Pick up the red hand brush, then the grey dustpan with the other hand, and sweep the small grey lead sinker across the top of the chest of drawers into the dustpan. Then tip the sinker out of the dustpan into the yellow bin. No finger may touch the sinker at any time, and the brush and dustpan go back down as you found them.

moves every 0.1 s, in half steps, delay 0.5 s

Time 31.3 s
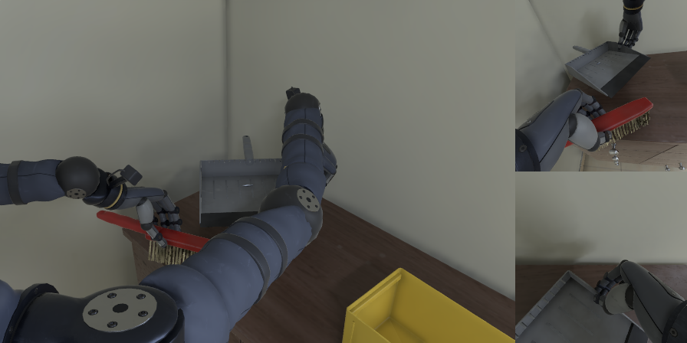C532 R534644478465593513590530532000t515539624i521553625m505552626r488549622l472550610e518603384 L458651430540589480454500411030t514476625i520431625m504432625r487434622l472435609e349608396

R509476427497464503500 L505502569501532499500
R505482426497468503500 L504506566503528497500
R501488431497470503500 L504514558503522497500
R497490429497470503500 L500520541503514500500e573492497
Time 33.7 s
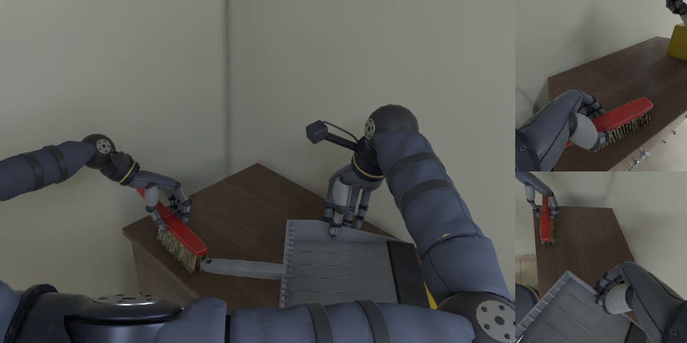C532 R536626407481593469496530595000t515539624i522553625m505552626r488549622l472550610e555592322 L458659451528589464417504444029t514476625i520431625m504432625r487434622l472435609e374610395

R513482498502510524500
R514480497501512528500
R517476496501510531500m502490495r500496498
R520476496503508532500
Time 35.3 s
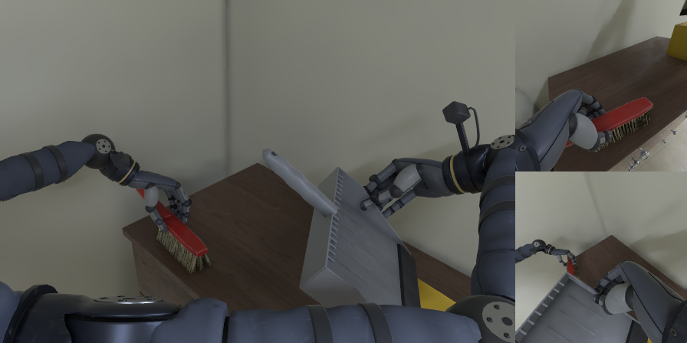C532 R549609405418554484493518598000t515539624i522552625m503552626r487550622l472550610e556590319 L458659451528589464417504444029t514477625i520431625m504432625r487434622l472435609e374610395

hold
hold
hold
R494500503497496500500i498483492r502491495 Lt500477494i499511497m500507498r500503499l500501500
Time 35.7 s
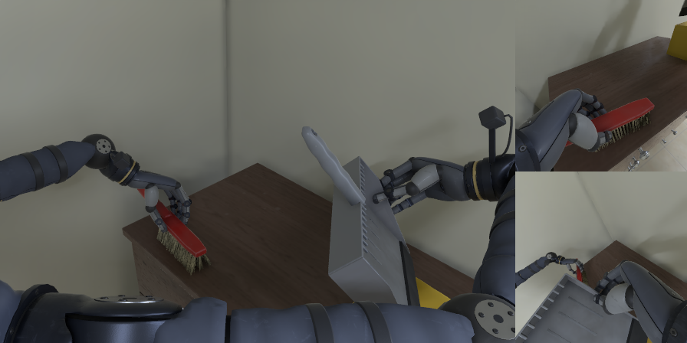C532 R552606404412544486492515598000t515539624i522552625m503552626r487551622l472550610e555592321 L458659451528589464417504444030t514477625i522432625m505433625r488434622l472435609e374610395

R490500508497492494500 Lt499500500i500501500m500501500r500501500l500499500
R485500513497486489500 Lt500501500i500498500m500498500r500498500l500498500
R477500519497480486500i499482491r501492496 L499498499t500502499i500497500m500497500r500497500l500497500
R471500525496474483500 L497488500t500502499i500496500m500496500r500495500l500496500
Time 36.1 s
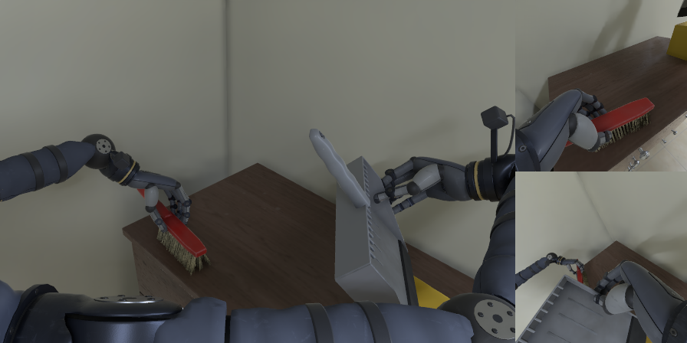C532 R552606404412544486492515599000t515539624i522551624m505552626r487552622l472550610e555592322 L458659451528589464417504444030t515477625i522432625m505433625r488434622l472435609e374610395

R467502527496472480500 L497474500t500507499i500492500m500492500r500491500l500489500
R463502526498470479500e480498560 L496456502t501511500i500487500m500487500r500488500l500486500
R464502524499470477500e479494559 L494442500t501503500i499495500m500496500r500494500l500491500
R464502524500470479500t504538478i498480490m499486493r501495497 L492438488t501507500i499491500m500491500r500490500l500488500
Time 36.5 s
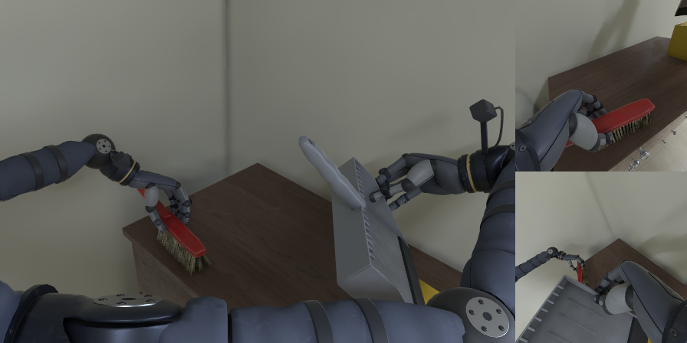C532 R550607407417550476483517597000t514539624i520551625m505552625r488552621l472550610e554597330 L458659451528589464417504444035t514480625i522430625m505431625r487432622l472433609e374610395

R462506527500468479500 L489438471t500512500i499486500m500486500r500484500l500485498
R459508527500466479500i498478489r500499499 L481438450t500513500i500487500l500487497e422464508
R457510529502468480500 L474438430i500492500l500493497
R456514530505468480500t499538478m504489494r500501501 L471440419
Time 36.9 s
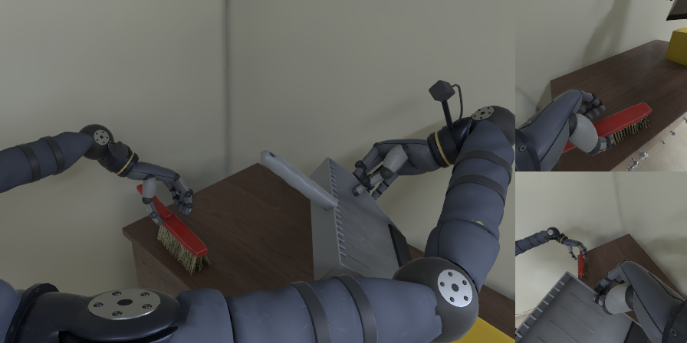C532 R543608413433563461467521592000t516539624i521554625m505554626r488549620l472550610e550598344 L457651451528589464417504444054t515488624i522419625m504420625r487421622l473420609e371605397

R453520530505468480500 L474440416
R452526535505468480500 L475440418
R449532538508470480500t499537478r500498499 L475440420e441450487
R444538544509470481500 L475444426e454456488
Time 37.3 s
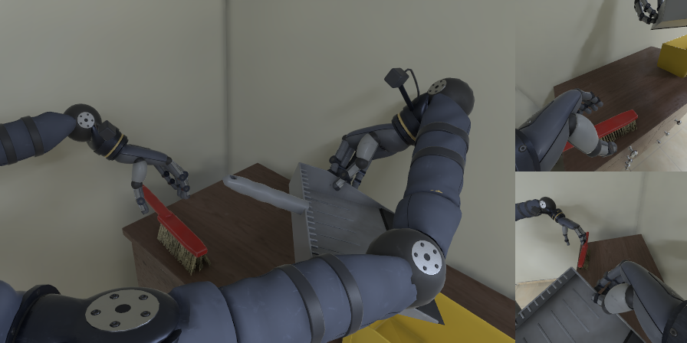C532 R537610419451573452453524585000t519539624i522555626m501552625r488546618l472550610e546597353 L455639443528589464417504444077t515499624i521407625m504407625r487407622l473407608e361600398

R440548545509472481500t500537479i498479490r501496498 L479452434e463466488
R437556548511474483500 L484466453
R437564548511478485500i498481490r501493497 L490478472
R447576543509484490500 L497490489
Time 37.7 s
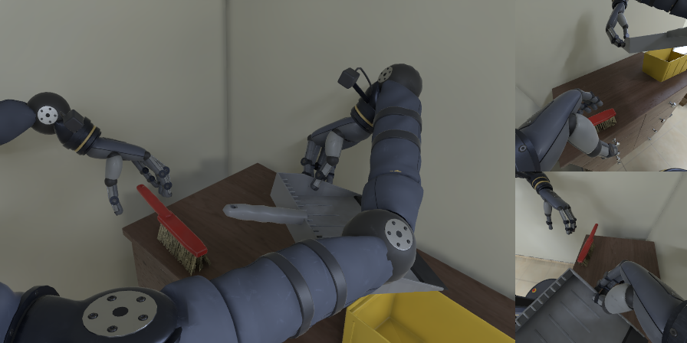C532 R526617428477583449438528573000t517540624i521554625m504553626r488549620l472550610e539598364 L448624423529589465417504444080t515501624i521406626m504406625r487405622l473408608e340588396

R460586531508490491500 L500498497
R480594516505496494500
R494596503i498481491r502493496e499536489
R500588497501500499500e502532486
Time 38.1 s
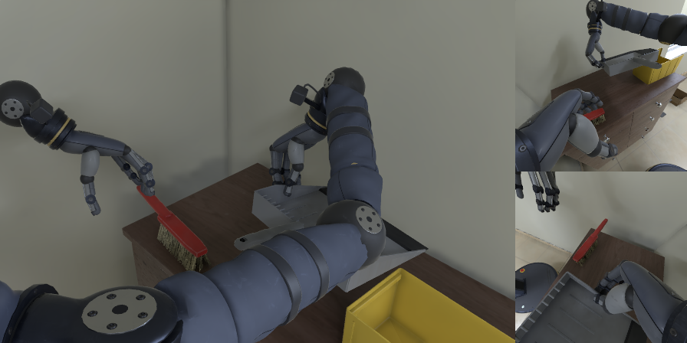C532 R513629438497589454428530562000t515540624i521553625m505553625r488550620l472550610e532601372 L444616412529589464417504444080t515501624i521406626m504406625r487405622l473408608e334583394

R501574499e499528489
R499554499500500500500t501536479i499479490r501494497e495522493
R499538499e494514495
R500526500
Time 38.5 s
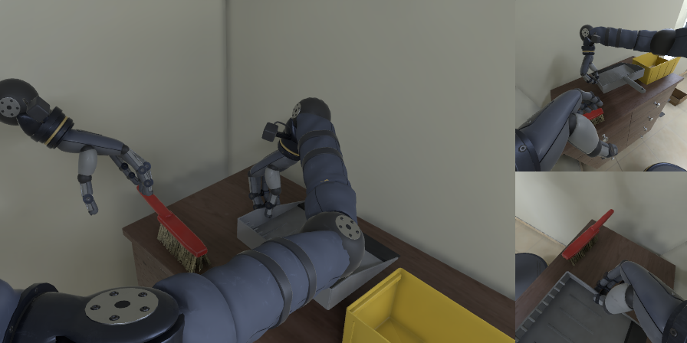C532 R508650443503591458426530560000t515540624i521553625m505553625r487550620l472550610e529609373 L444616412528589464417504444080t515501624i521406626m504406625r487405622l473408608e334583394

R500520500
R500508500500500497500
hold
hold
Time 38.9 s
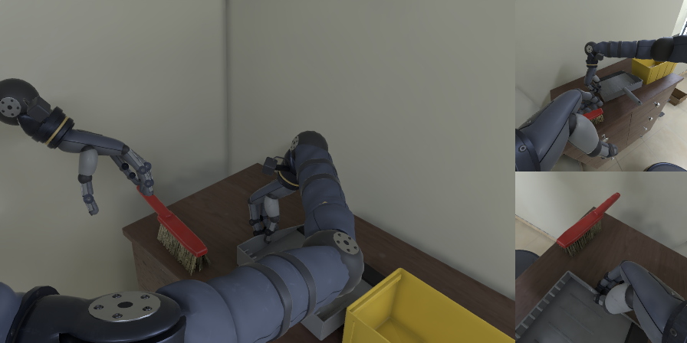C532 R508664443502591459426529561000t515540624i521553625m505553625r488549620l472550610e528615372 L445615412528589464417504444080t515501624i521406626m504406625r487405622l473408608e334583394

Ri499481490m500490495r501493496
hold
R500500500
hold
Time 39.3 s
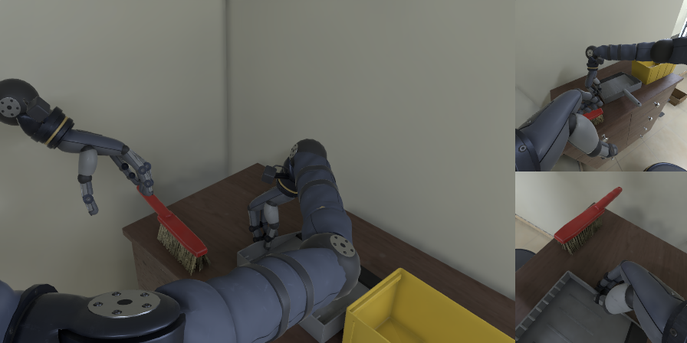C532 R508666443503591459426529560000t515540624i521553625m505552625r488549620l472550610e528616372 L445615412528589464417504444080t515501624i521406626m504406625r487405622l473408608e334583394

R500500500
Rt502536480i500480490r502493496
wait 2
Rt500520492i500490496m501495498r500496498
Rt499500500i499500500m500500501r499500500
Rt500499500i499502500m500502500r499502500l500502500
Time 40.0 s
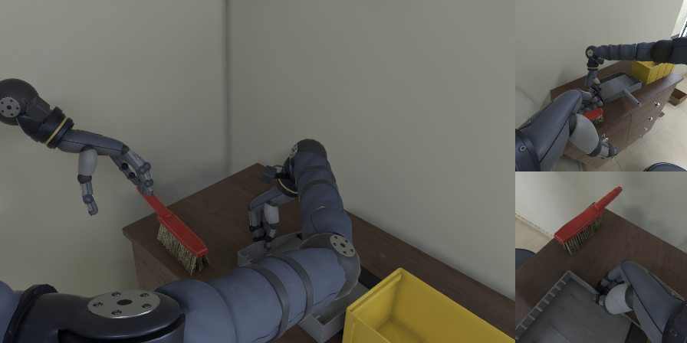C532 R508666443503591459426529560000t515540624i520553625m504552625r488548619l472550610e528616372 L445615412528589464417504444080t515501624i521406626m504406625r487405622l473408608e334583394

R500498500t500498500i499503500m500503500r500503500l500503500
R500488500t500498499i500504500m500504499r500504500l500505500
R500474500t500493500i500508500m500509500r500510501l500510500
R499454501t500487500i501513500m500514500r500511501l500520500
R497442503503498500500t500496500i501504500m500505500r500508502l500506499
R487444505506492500500t500492500i501508500m500509500r500512501l499511500
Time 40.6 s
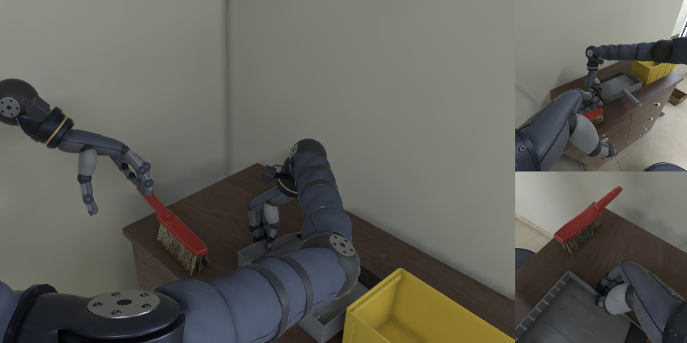C532 R508666443503591459426530560003t515537624i519555625m504554626r487550619l472551610e528615372 L444615412528589464417504444080t515501624i521406626m504406625r487405622l473408608e334583394

R478452504506482500500t500487500i501513500m500513500r500516501l500513500
R468462503508474500500t500483500i501517500m500517500r501514501l501515500
R462474503511470499500r500513500l501511499
R459480503513468501500r500508500l501507499
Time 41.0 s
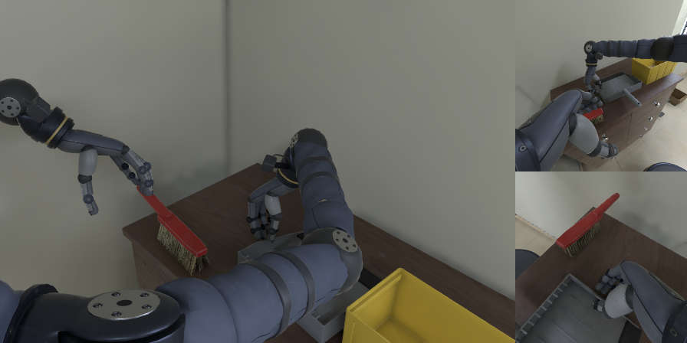C532 R508657444504592460426529560023t515527624i520566625m504566625r487561620l472567610e529612372 L445615412528589464417504444080t515501624i521406626m504406625r487405622l473408608e334583394

R460482502513468501500
R460484502513466501500l500503500
R460486502511466502500r500501500
R460486502513468504500
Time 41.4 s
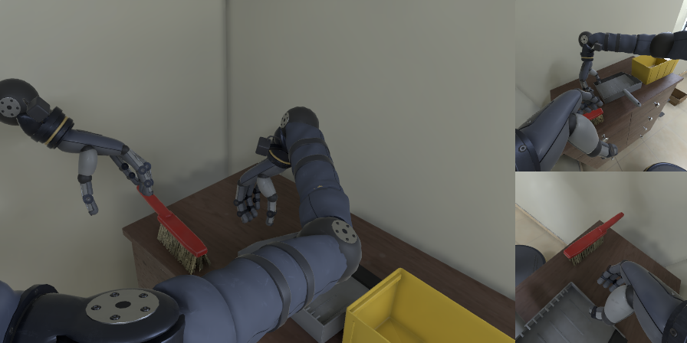C532 R502649445511594468416526548052t515513624i521580625m504581625r488577622l472580609e527610375 L444615412528589464417504444080t515501624i521406626m504406625r487405622l473408608e334583394

R460488502513468504500
R463490502512468505500
R463492502510468507500e488496510
R462494503510468507500
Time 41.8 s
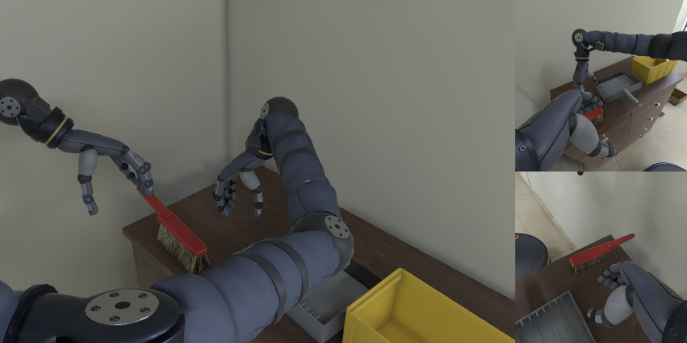C532 R494646446516596479407522530056t515511624i521582625m504582625r487582622l473585609e525610376 L445615412528589464417504444080t515501624i521406626m504406625r487405622l473408608e334583394

R462494503510468507500
R462496503510466507500
R465500503509466508500
R465502503509468511500
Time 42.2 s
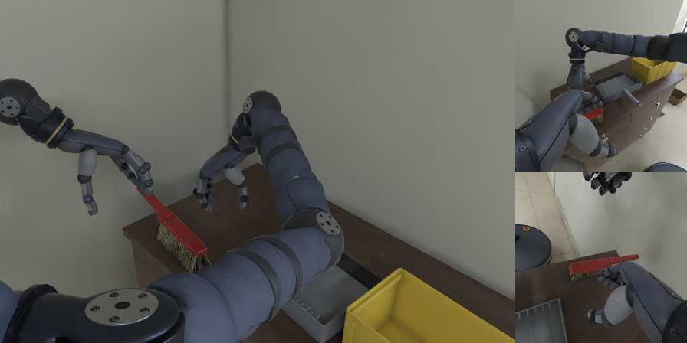C532 R485643447516599494401516505056t515511624i521582625m504582625r487583622l472585609e522610379 L445615412528589464417504444080t515501624i521406626m504406625r487405622l473408608e334583394

R465504503509468511500
R463504502508468510500
R465506503508468510500
R463506504508468510500
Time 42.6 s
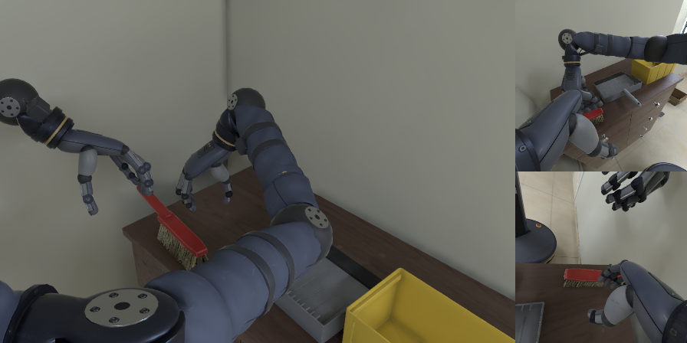C532 R476642448510599505403511480056t515511624i521582625m504582625r487583622l472585609e517610382 L444615412528589464417504444080t515501624i521406626m504406625r487405622l473408608e334583394

R463508504506468511500
R468508506505470510500
R472508504505474510500
R480506501502482507500
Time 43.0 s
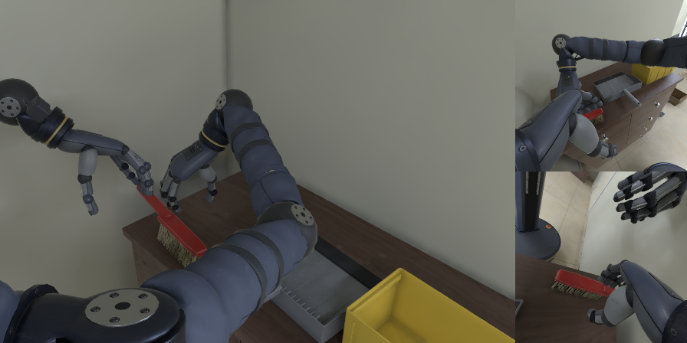C532 R468644449500599513410506457056t515511624i521582625m504582625r487583622l472585609e512611385 L445615412528589464417504444080t515501624i521406626m504406625r487405622l473408608e334583394

R489504501502490504500
R494500500501494501500
hold
hold
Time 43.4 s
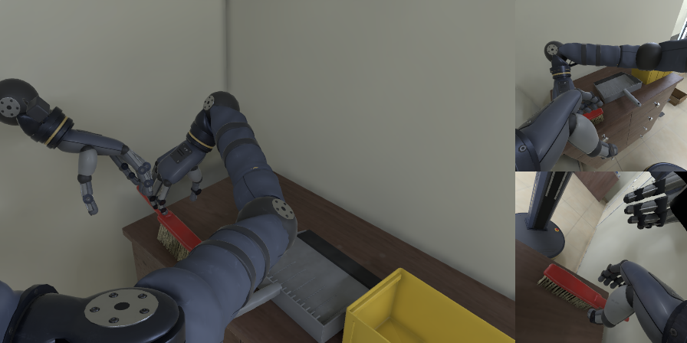C532 R460645450489598516422501438056t515511624i521582625m504582625r487583622l472585609e505611389 L444615412528589464417504444080t515501624i521406626m504406625r487405622l473408608e334583394

hold
R500512500
R500524500
R500538500
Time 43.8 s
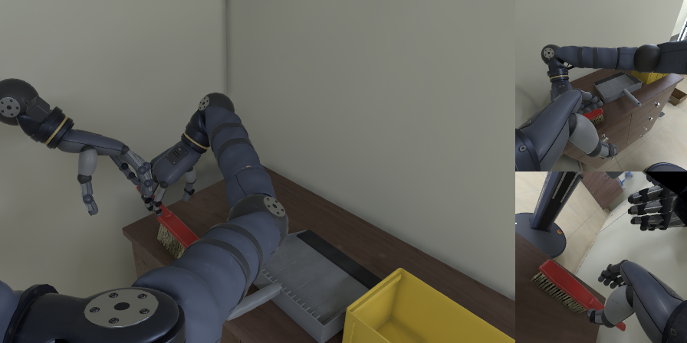C532 R458646450486598516425500433056t515511624i521582625m504582625r487583622l472585609e503611389 L444615412528589464417504444080t515501624i521406626m504406625r487405622l473408608e334583394

R500548500t500505500i500496500m500496500r500496500l500495500
R500544500t500506500i500495500m500495500r500495500
R500534500i500495500m500495500r500495500l500495500e500508497
R499524501t500504500i500495500m500495500r500495500l500495500
R500518500t500504500i500496500m500495500r500495500l500495500
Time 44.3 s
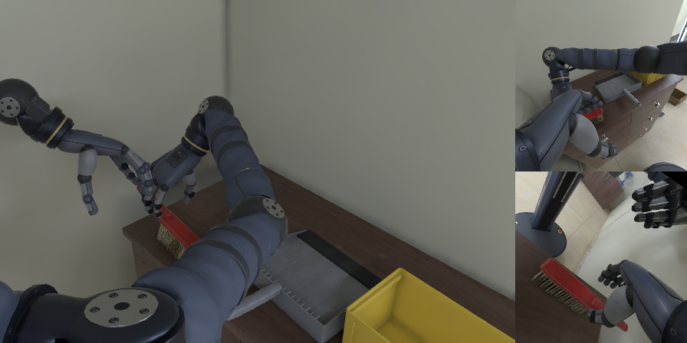C532 R458648450486598516425500433056t515511624i521582625m504582625r487583622l472585609e503612389 L444615412528589464417504444080t515501624i521406626m504406625r487405622l473408608e334583394

R499510499i500496500m500495500r500495500l500495500
Rt500504500i500496500m500495500r500495500l500495500
R500500500t500504500i500496500m500495500r500495500l500495500
Ri500496500m500495500r500495500l500495500
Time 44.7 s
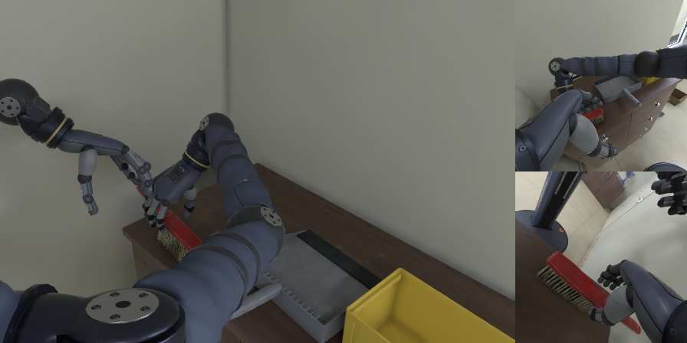C532 R458658451486598516425500433046t515516624i521577625m504577625r487578622l472580609e502616388 L444615412528589464417504444080t515501624i521406626m504406625r487405622l473408608e334583394

Rt500504500i500496500m500495500r500495500l500495500
Rt501507499m500498499
Rt502524493i499490497m500495497
Rt504539485i499482494m500491496r501495498
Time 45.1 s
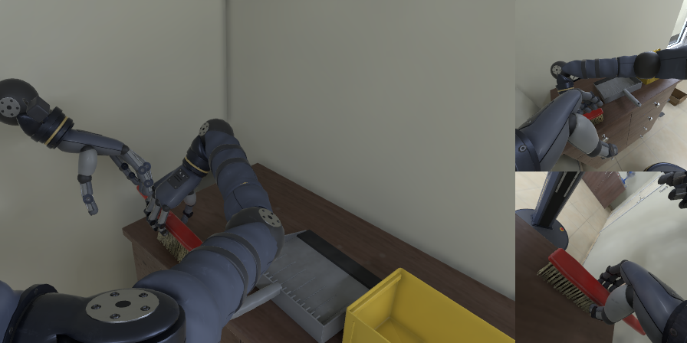C532 R458660451486598516425500433038t515520624i521572625m504572625r487572622l472574609e502617388 L444615412528589464417504444080t515501624i521406626m504406625r487405622l473408608e334583394

Rt504541483i499479493m500489496r501493498
R500496500t504540483i500477492m501487495l500498500
R500486500r500494498
R500472500500502500500m501487496r500494498
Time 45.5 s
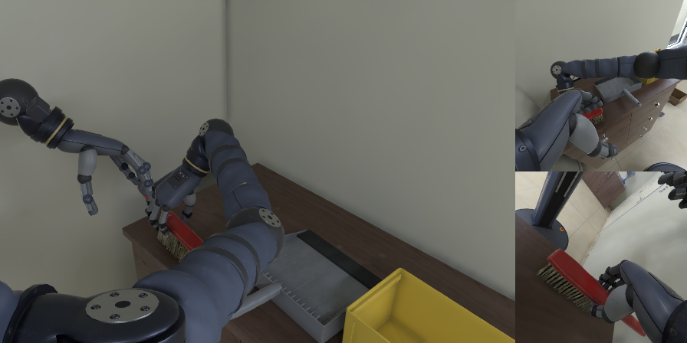C532 R458660451486598516425500433033t515521624i521569625m504568625r487567622l472568609e502617388 L444615412528589464417504444080t515501624i521406626m504406625r487405622l473408608e334583394

R506452505500508500500t502540483
R512440511500516500500
R519454520500524500500
R525478529500532500500
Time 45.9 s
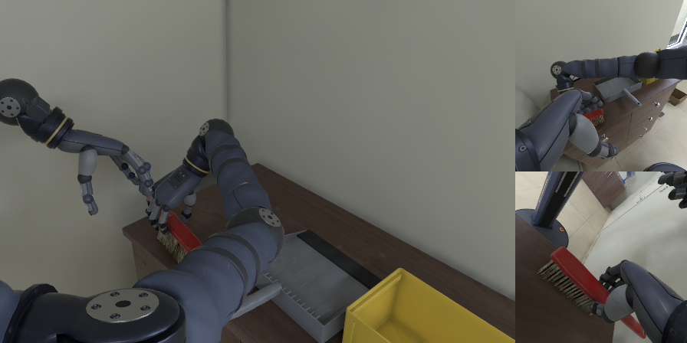C532 R458660451486598516425500433030t517524624i521570625m504568625r488567622l472567609e502616388 L444615412528589464417504444080t515501624i521406626m504406625r487405622l473408608e334583394

R530490533500536500500
R530494533500536500500
R528494531500536500500
R527494530500536500500
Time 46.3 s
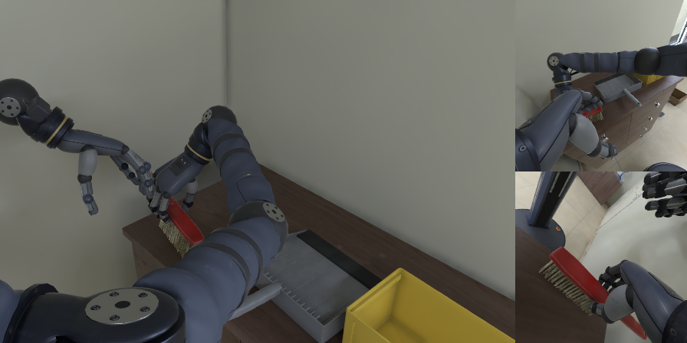C532 R460650453488598517420500440030t517524624i522569625m504568625r487567621l472566609e504612389 L444615412528589464417504444080t515501624i521406626m504406625r487405622l473408608e334583394

R528496531500536500500
R528496531500536500500
R528498531500536500500e513490498
R528500531500536500500t501540482
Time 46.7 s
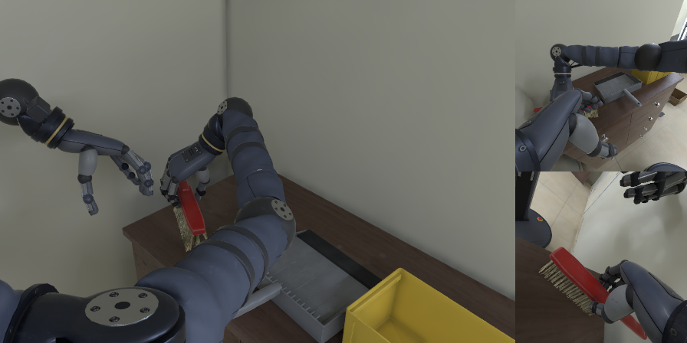C532 R466648459492598519408500461030t517524624i522569625m504568625r487566621l472566609e506612388 L445616412528589464417504444080t515501624i521406626m504406625r487405622l473408608e334583394

R528500531500536500500
R528500531500536500500
R528500531500536500500
R528502531500536500500
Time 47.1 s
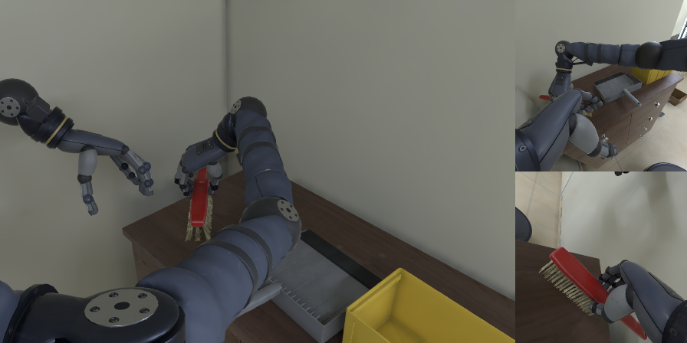C532 R473648467498598520400500491030t517524624i522569625m504568625r487566621l472566609e509610387 L445615412528589464417504444080t515501624i521406626m504406625r487405622l473408608e334583394

R527504533500534500500
R527506533500534500500t500540483
R527506533500536500500
R528508531500536500500
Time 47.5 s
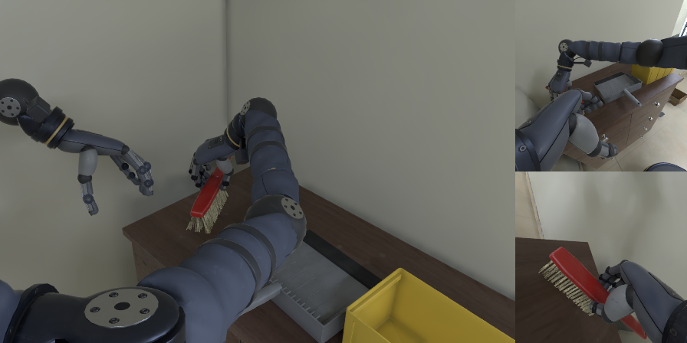C532 R480648475503598519402500519030t516524624i522569625m504568625r487567621l472566609e510609387 L445615412528589464417504444080t515501624i521406626m504406625r487405622l473408608e334583394

R525514529500532500500
R519522523501526499500
R512528514501516499500
R503532503
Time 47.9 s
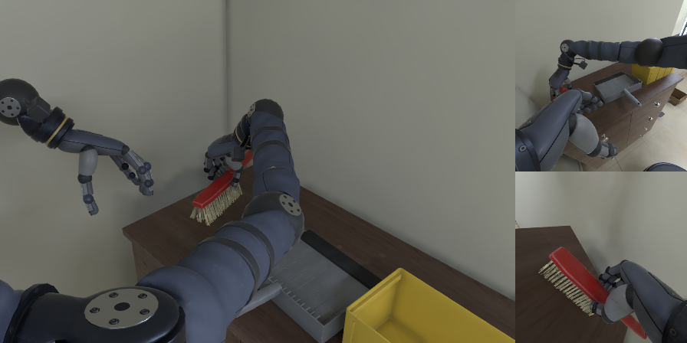C532 R486650481507598517409500542030t516524624i522569625m504568625r487567621l472566609e508608388 L445615412528589464417504444080t515501624i521406626m504406625r487405622l473408608e334583394

R499528499
R499520499
R500508500
hold
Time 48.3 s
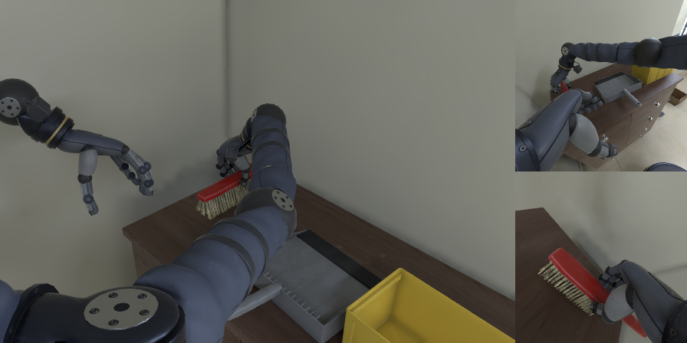C532 R492654488512598514423500564030t515524624i522569625m504568625r487567621l472566609e505609389 L445615412528589464417504444080t515501624i521406626m504406625r487405622l473408608e334583394

hold
Rt500521494i499488497m500493498r501497499
Rt501500500i500499500m500499500r500499500
Rt500499500i500502500m500501500r500502500l500502500
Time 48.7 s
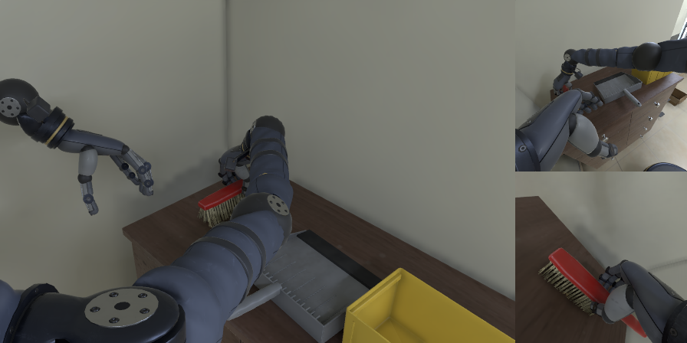C532 R492660488512598515424500565030t515524624i522569625m504568625r487567621l472566609e504610389 L445615412528589464417504444080t515501624i521406626m504406625r487405622l473408608e334583394

R501496499t500498500i500503500m500503500r500503500l500503500
R500486497t499498499i500504500m500504500r500505500l500505500
R499474499t499492500i500508500m500508500r500508500l500512500
R499458499t499488500i500513500m500512500r500512500l500515500
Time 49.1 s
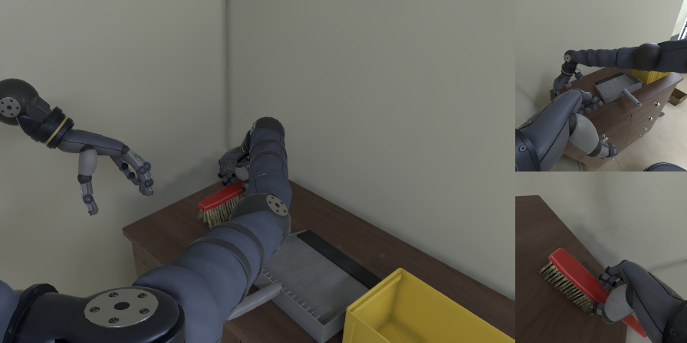C532 R492660488512598515424500565030t515524624i522569625m504568625r488567621l472566609e504610389 L445615412528589464417504444080t515501624i521406626m504406625r487405622l473408608e334583394

R498444496t500496501i500506500m500505500r500505500l500508500
R498440485t500492500i499510500m500509500r500510500l500511500
R500442470t500487500i499515500m500515500r500515500l501511499e551490474
R500442446i500512500m500514500r500515500l501511498
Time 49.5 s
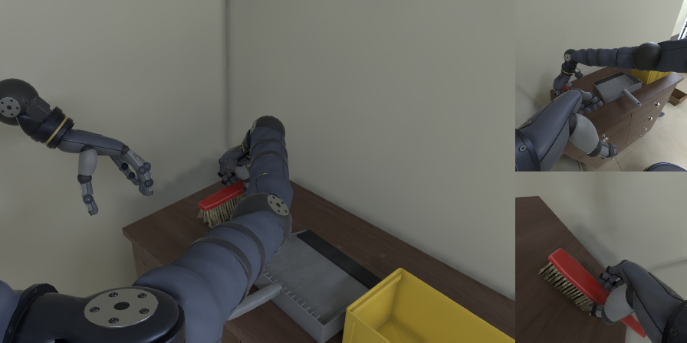C532 R492659488512598515424500565036t516521624i522573625m504571626r488570622l472568609e505610389 L444615412528589464417504444080t515501624i521406626m504406625r487405622l473408608e334583394

R500444426i500505500l500507497
R499450424
R498458431
R498470452
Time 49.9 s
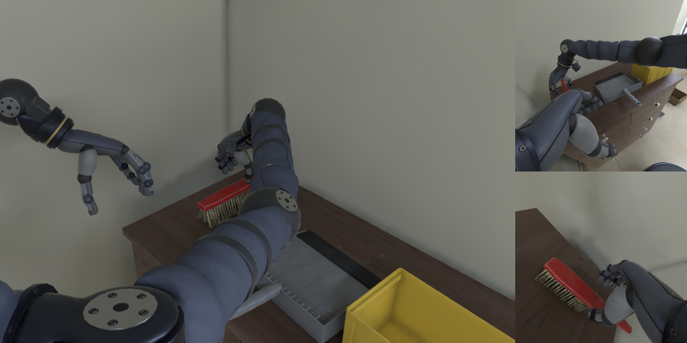C532 R491646486512598515424500565058t515511624i521585626m504583626r487582622l472586610e512607386 L444615412528589464417504444080t515501624i521406626m504406625r487405622l473408608e334583394

R499482472
R498492487
hold
hold
